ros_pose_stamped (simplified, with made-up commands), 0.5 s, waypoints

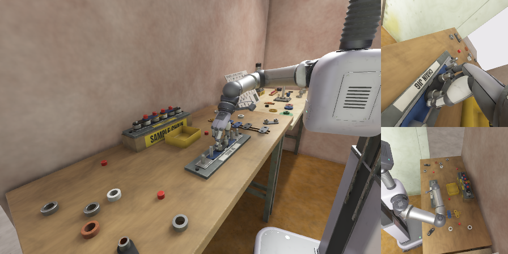R 377 46 38, 0 0 -100, 24 97 0, 45, tips 13 -1 105, 13 77 106, 5 37 53, -8 36 47. Base. Camera 233 609 340, 40 -84 -38, -91 -41 -6
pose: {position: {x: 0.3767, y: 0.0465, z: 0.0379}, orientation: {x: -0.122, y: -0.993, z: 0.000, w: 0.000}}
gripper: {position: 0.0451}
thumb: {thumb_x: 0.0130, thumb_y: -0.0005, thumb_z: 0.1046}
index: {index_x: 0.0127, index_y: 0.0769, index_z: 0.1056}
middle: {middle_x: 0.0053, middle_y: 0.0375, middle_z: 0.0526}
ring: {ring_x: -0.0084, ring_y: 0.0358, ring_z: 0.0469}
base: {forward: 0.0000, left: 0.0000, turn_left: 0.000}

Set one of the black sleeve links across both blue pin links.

pose: {position: {x: 0.3775, y: 0.0468, z: 0.0365}, orientation: {x: -0.122, y: -0.993, z: 0.000, w: 0.001}}
gripper: {position: 0.0480}
thumb: {thumb_x: 0.0131, thumb_y: -0.0033, thumb_z: 0.1045}
index: {index_x: 0.0127, index_y: 0.0795, index_z: 0.1054}
middle: {middle_x: 0.0053, middle_y: 0.0375, middle_z: 0.0525}
ring: {ring_x: -0.0084, ring_y: 0.0358, ring_z: 0.0468}
base: {forward: 0.0000, left: 0.0003, turn_left: 0.000}
